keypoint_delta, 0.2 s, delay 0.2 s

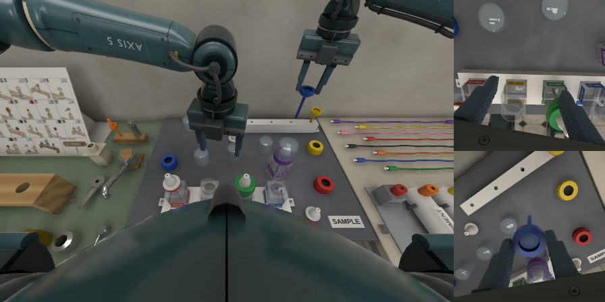R 221 237 405, 0 100 1, 94 0 -33, 39. L -16 306 249, 0 100 0, 98 0 -20, 75. Base. Head 0 52. Camera 480, 0 79 62, 100 0 0

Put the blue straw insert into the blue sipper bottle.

R465459414507499491495499506 L444563563502499529499499474 E499500
